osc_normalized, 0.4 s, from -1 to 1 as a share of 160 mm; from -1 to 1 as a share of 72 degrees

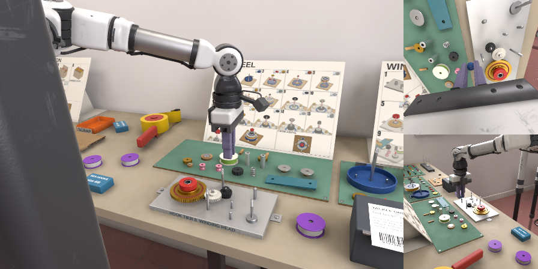R 683 -164 95, 1 -1 -100, -99 15 -1, 15. Base. Camera 44 -266 411, 89 24 -38, 24 -97 -5

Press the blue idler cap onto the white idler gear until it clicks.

[-0.412, 0.142, -0.172, 0.000, 0.002, 0.015, 1.00, 0.000, 0.000, 0.000]
